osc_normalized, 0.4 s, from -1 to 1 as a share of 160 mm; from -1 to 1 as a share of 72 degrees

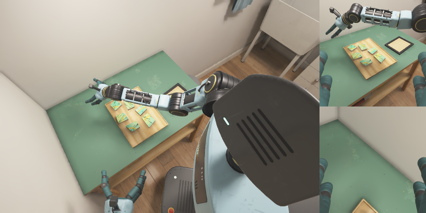R 677 -374 206, 79 -28 -55, -11 -94 31, 112, tips 19 -66 131, 19 66 131, -19 66 131, -19 -66 131. L 353 54 389, 16 -93 -34, -98 -17 0, 112, tips 19 66 131, 19 -66 131, -19 -66 131, -19 66 131. Base. Camera 212 131 1047, 9 -49 -87, -99 -17 -1

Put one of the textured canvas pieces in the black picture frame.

[-0.272, -0.166, -0.248, 0.204, 0.057, -0.229, -1.00, 0.000, 0.000, 0.000, 0.000, 0.000, 0.000, 0.000, 0.000, 0.000, 0.000, 0.000, 0.000, 0.000, 0.000, 0.000, 0.000, 0.000, 0.000, -1.00, 0.000, 0.000, 0.000, 0.000, 0.000, 0.000, 0.000, 0.000, 0.000, 0.000, 0.000, 0.000, 0.000, 0.000, 0.000]
